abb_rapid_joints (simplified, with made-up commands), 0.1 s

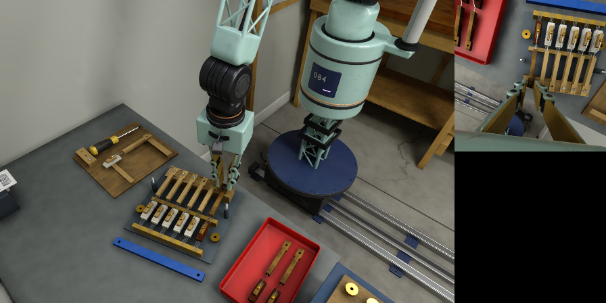R joints -4 49 107 0 25 -16, 781 46 83, 0 0 -100, 33 -94 0, 20. Torso joints 148. Base. Camera 1207 422 785, -53 -46 -72, -66 75 1
MoveAbsJ [-3.5,48.7,106.9,-0.1,24.5,-15.6], v10, fine, tool0;
g_MoveTo 20.5;
Set_torso [147.7];
Set_base [0.0,0.0,0.0];

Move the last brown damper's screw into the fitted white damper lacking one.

MoveAbsJ [-3.5,48.9,106.9,-0.1,24.4,-15.4], v10, fine, tool0;
